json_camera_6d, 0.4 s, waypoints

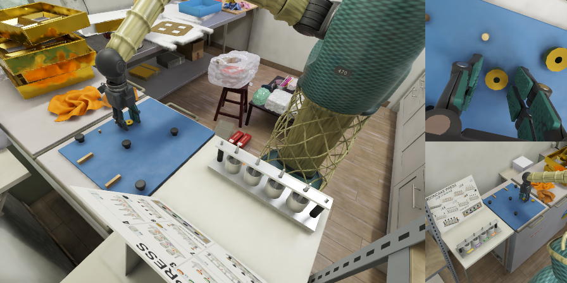R -326 -81 795, -6 69 72, 58 -57 59, 45. Camera 567, 7 -69 -72
{"arm": {"position": [-0.326, -0.081, 0.795], "rotation": [-0.815, -0.455, 0.359, 0.576, -0.568, 0.588], "gripper": 0.045}}

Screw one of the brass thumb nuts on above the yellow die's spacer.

{"arm": {"position": [-0.326, -0.080, 0.795], "rotation": [-0.819, -0.449, 0.358, 0.571, -0.569, 0.592], "gripper": 0.005}}
